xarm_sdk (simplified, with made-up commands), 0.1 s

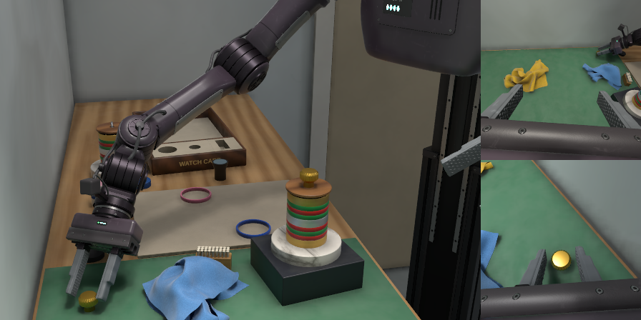R 701 -151 34, 61 45 -66, 59 -81 0, 42. L 458 333 322, 67 -51 -54, -61 -79 -1, 110. Base. Camera 1018 642 587, -58 -73 -37, -79 62 0
right.set_servo_cartesian([701.2, -150.8, 34.4, -179.9, -48.9, 36.2])
right.set_gripper_position(325)
left.set_servo_cartesian([458.4, 333.0, 322.3, -178.8, -57.4, -38.6])
left.set_gripper_position(850)
base.move(0.0, 0.0, 0.0)

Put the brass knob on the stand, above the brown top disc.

right.set_servo_cartesian([700.9, -150.5, 23.9, -180.0, -48.9, 36.2])
left.set_servo_cartesian([458.2, 332.9, 322.7, -178.8, -57.4, -38.6])
base.move(-0.1, -0.1, 0.0)
